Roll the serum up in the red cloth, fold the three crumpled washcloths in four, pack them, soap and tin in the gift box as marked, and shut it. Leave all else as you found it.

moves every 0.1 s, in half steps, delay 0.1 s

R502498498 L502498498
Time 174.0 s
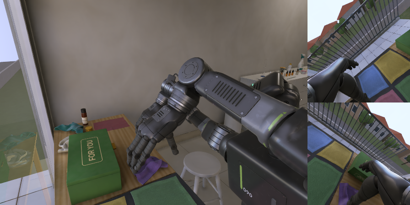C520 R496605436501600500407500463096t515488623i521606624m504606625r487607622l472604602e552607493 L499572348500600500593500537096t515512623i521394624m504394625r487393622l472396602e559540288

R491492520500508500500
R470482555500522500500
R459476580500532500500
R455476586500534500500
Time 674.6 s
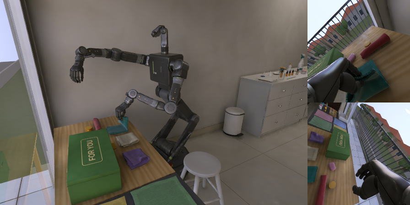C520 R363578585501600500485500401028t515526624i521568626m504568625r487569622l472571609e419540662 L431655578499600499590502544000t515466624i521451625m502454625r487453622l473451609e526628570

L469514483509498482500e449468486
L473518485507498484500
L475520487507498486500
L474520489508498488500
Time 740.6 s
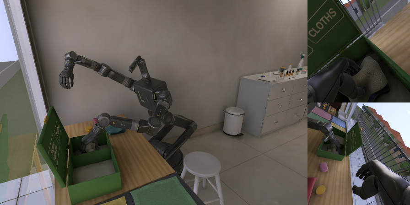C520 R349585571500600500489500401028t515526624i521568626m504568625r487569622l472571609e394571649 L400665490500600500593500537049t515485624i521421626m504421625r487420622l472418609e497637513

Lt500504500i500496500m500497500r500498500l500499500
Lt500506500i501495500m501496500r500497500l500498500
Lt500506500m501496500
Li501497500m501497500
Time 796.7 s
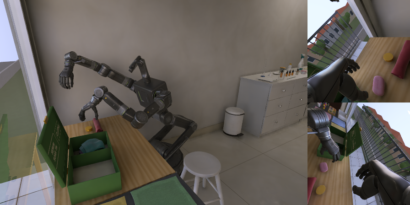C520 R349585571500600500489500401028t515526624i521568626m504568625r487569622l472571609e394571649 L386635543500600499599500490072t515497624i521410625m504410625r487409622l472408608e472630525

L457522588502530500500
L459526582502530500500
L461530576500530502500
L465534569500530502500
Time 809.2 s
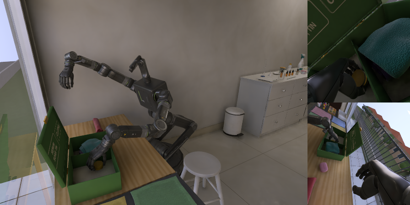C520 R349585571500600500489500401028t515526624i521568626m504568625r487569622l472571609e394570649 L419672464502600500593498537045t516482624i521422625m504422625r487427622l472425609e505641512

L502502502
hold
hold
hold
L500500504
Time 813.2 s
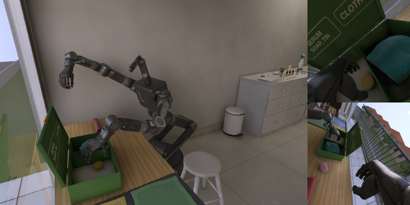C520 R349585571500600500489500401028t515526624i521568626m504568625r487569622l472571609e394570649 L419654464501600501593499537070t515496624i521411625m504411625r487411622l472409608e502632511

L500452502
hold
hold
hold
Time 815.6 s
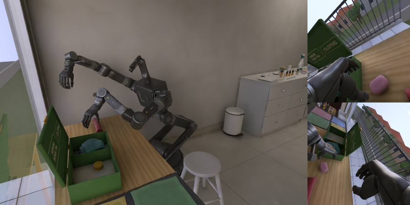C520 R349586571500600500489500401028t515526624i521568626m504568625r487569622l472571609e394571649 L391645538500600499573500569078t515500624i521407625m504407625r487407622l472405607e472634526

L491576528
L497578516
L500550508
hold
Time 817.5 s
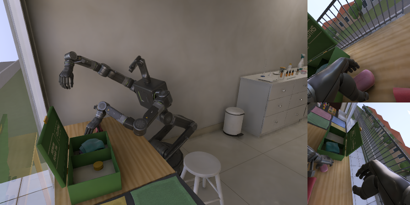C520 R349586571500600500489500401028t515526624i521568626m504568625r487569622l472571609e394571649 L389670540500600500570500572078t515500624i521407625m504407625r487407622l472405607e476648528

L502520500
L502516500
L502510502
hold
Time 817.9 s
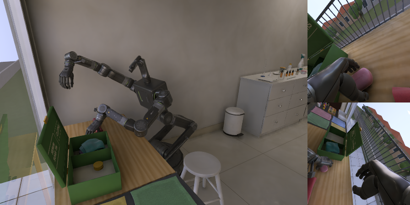C520 R349585571500600500489500401028t515526624i521568626m504568625r487569622l472571609e394571649 L389674540500600500570500572078t515500624i521407625m504407625r487407622l472405607e477650529

hold
Lt500497500i500504500m500503500r500502500l500506502
Lt500495500i500506500m500505500r500504500
Lm500505500
Lt500499500i500501500m500501500r500504500
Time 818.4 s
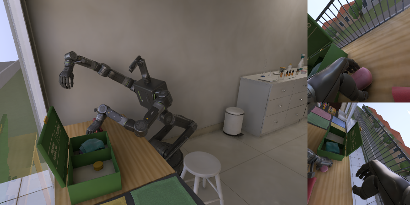C520 R349586571500600500489500401028t515526624i521568626m504568625r487569622l472571609e394571649 L389674540500600500570500572069t515496624i521412625m504411625r487410622l472410609e477650529

R504498502 Lt500494500i500503500m500502500
Lt500498500i500501500
Lt500496500i500503500r500506500l500505500
Lt500499500i500502500m500502500r500502500l500504500
Lt500496500i500505500m500505500r500505500l500505500
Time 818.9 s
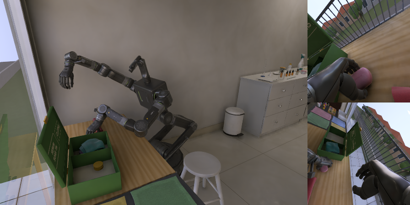C520 R349585571500600500489500401028t515526624i521568626m504568625r487569622l472571609e394571649 L389674540500600500570500572064t515492624i521414625m504413625r487415622l472414609e477650529

Lt500496500i500505500r500504500
Lt500496500m500505500
Lt500497500m500501500
Lt500491499i500504500m500502500r500504500l500504500
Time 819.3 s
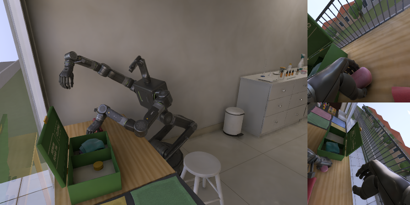C520 R349585571500600500489500401028t515526624i521568626m504568625r487569622l472571609e394571649 L389674540500600500570500572055t515488624i521419625m504418625r487419622l472417609e477650529

Lt501486499i500507500m500502500
Li500508500
Lt501486498i500510499m500504499r500503499l500503500
Lm500505499l500503500
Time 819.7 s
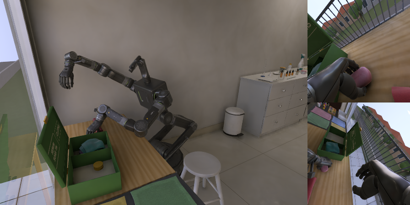C520 R349585571500600500489500401028t515526624i521568626m504568625r487569622l472571609e394571649 L389674540500600500570500572050t515485624i521420625m504420625r487421622l472422609e477650529

Lt500486498i500511498l500503500
Li500510499m500504500
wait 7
L502484500
L502470500
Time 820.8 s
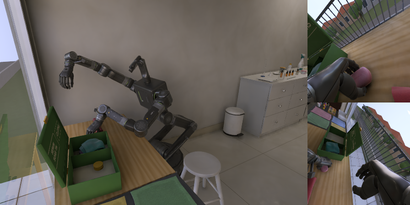C520 R349586571500600500489500401028t515526624i521568626m504568625r487569622l472571609e394571649 L390674540500600500570500572050t515486624i521421625m504420625r487422621l472424609e477649529

L500464502
L500466502
L502466500
L502466500
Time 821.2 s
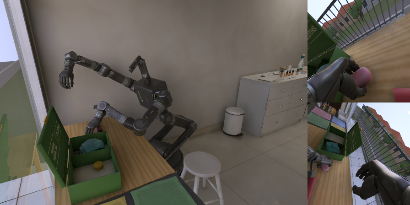C520 R349585571500600500489500401028t515526624i521568626m504568625r487569622l472571609e394571649 L389667540500600500570500572050t515486624i521421625m504420625r487422621l472424609e475646528

L502478500
hold
hold
L504462496500504500500
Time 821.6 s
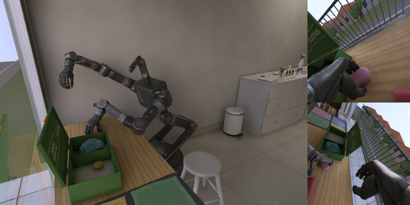C520 R349585571500600500489500401028t515526624i521568626m504568626r487569622l472571609e394571649 L389664540500600500570500572050t515486624i521421625m504420625r487422621l472424609e474645528

L506424492500508500500e493458486
L509408480500510502500e497448482
L515418467500510500500e507456480
L520426453500510500500
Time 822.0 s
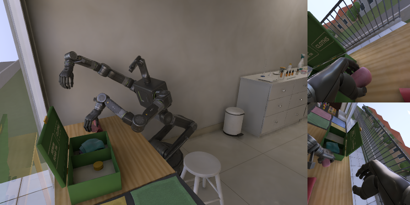C520 R349585571500600500489500401028t515526624i521568626m504568625r487569622l472571609e394570649 L391648536500600500574500567050t515486624i521421625m504420625r487422621l472424609e474636525

L524432443500508500500
L527438435500508500500
L531444429500510500500
L535452419500510500500
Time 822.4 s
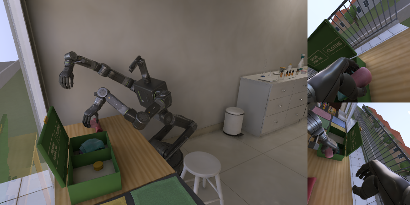C520 R349586571500600500489500401028t515526624i521568626m504568625r487569622l472571609e394571649 L396635522500600500579500562050t515486624i521421625m504420625r487422621l472424609e480629519

L537458412500510500500
L536466406500508500500
L538470404500508502500
L540476402500510502500e541482480
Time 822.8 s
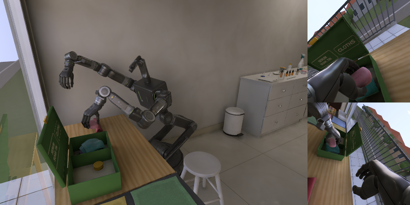C520 R349585571500600500489500401028t515526624i521568626m504568625r487569622l472571609e394571649 L403629505500600500582500557050t515486624i521421625m504420625r487422621l472424609e486626515

L542484400498510500500e537480483
L540490402498508500500
L540498402498508500500
L538504402500508500500
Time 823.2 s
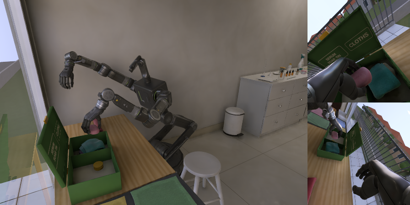C520 R349585571500600500489500401028t515526624i521568626m504568625r487569622l472571609e394570649 L413627481500600500587500550050t515486624i521421625m504420625r487422621l472424609e496622511

L536510408500510500500
L537516412498510500500
L535524419498508500500
L531532425498508500500
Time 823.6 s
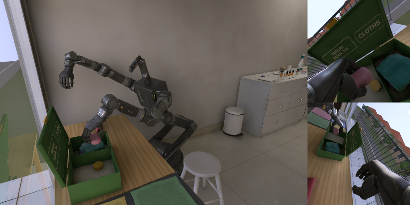C520 R349585571500600500489500401028t515526624i521568626m504568625r487569622l472571609e394570649 L420631461500600500590500544050t515486624i521421625m504420625r487422621l472424609e498619510

L527540433498510500500
L522546443498510500500
L520552453498508500500
L517560465
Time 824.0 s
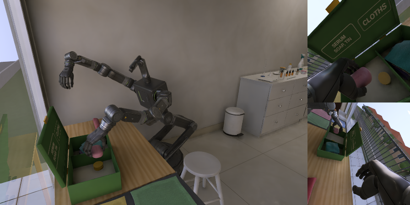C520 R349585571500600500489500401028t515526624i521568626m504568625r487569622l472571609e394570649 L425641448500600500593500538050t515486624i521421625m504420625r487422621l472424609e495618511

L513566475498502500500
L506566488
L502560500500500500500
L502556506t499485498i499509499r501501500
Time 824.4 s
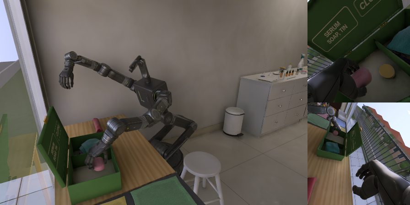C520 R349585571500600500489500401028t515526624i521568626m504568625r487569622l472571609e394570649 L427656444500600500593500537050t515486624i521421625m504420625r487422621l472424609e495623511

L502554504
L502546504
L502534504
L502526504
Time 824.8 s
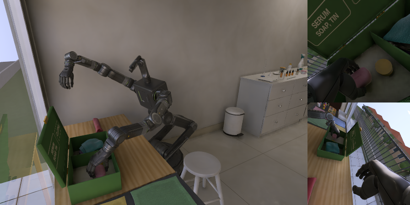C520 R349585571500600500489500401028t515526624i521568626m504568625r487569622l472571609e394570649 L427667444500600500593500537050t514486624i520421625m504420625r488421621l472424609e496629512

L500524504
L500520506
L502512504
L502504504t501486498m500504499
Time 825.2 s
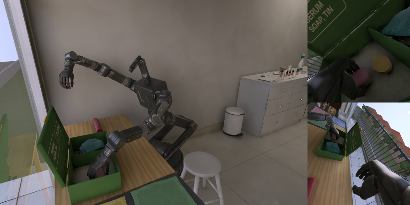C520 R349585571500600500489500401028t515526624i521568626m504568625r487569622l472571609e394570649 L427672444500600500593500537050t514486624i520421625m504420625r488421621l472424609e497631512

L502502504
hold
hold
hold
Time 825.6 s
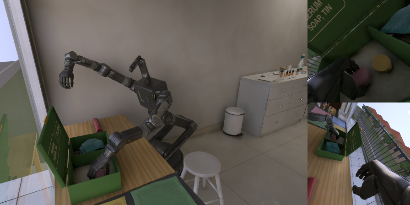C520 R349585571500600500489500401028t515526624i521568626m504568625r487569622l472571609e394570649 L427672444500600500593500537050t514486624i520421625m504420625r488421621l472424609e497632512

hold
L500496506
L500496508
L502496508
hold
Lt502485498
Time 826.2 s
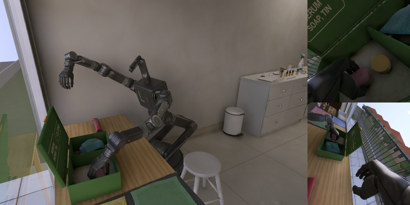C520 R349585571500600500489500401028t515526624i521568626m504568625r487569622l472571609e394570649 L427672444500600500593500537050t514486624i520421625m504420625r488421621l472424609e497633512

hold
hold
hold
hold
hold
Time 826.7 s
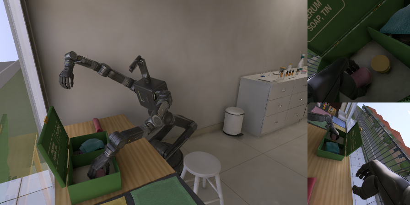C520 R349585571500600500489500401028t515526624i521568626m504568625r487569622l472571609e394570649 L427672444500600500593500537052t515487624i520420625m504420625r488421621l472424609e497633512

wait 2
Lt500488498i500507499m500503499r499501500
Lt500496500i500503500m500501500r500501500
Lt500501500i500499500m500499500r500499500
Lt500501500i500499500m500499500l500498500
Lt500501500i500498500m500498500r500497500l500497500
Lt500502500i500498500m500497500r500497500l500496500
Lt500503500i500497500m500497500r500496500l500497500
Lm500498500l500498500
Lr500497500l500495500
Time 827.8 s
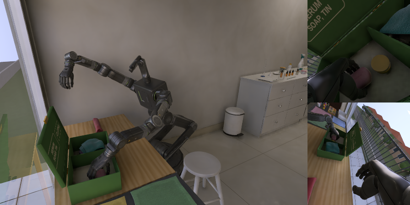C520 R349585571500600500489500401028t515526624i521568626m504568625r487569622l472571609e394570649 L427672444500600500593500537059t515491624i520416625m504416625r488417621l472419609e497632512

Lt500506500i500494500m500494500r500493500l501491500
Lt500507500i500493500m500492500r500492500l501490499
Ll501494499
hold
Ll500499500
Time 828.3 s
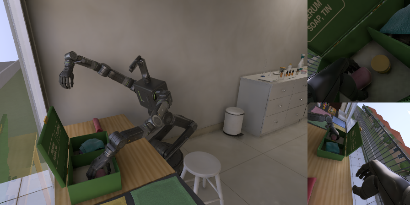C520 R349585571500600500489500401028t515526624i521568626m504568625r487569622l472571609e394570649 L427672444500600500593500537073t515497624i521409625m504409625r488409621l473409608e497632512

L502494504
L500482504l499498500
L500466504
L500458506
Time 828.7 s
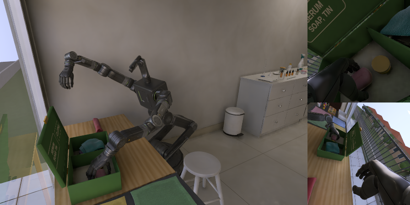C520 R349585571500600500489500401028t515526624i521568626m504568625r487569622l472571609e394570649 L427669444500600500593500537074t515498624i521409625m504409625r488409621l473408608e497631512

L500456506
L498444506
L498430508e490460494
L498420510e490452496
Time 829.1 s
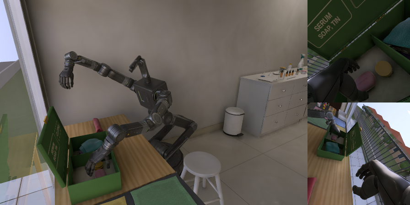C520 R349585571500600500489500401028t515526624i521568626m504568625r487569622l472571609e394571649 L426658445500600500593500537074t515498624i521409625m504409625r488409621l473409608e497626511

L500424512e486456499
L500448510500500500500e486472501
L500480506e490486502
Le492494502
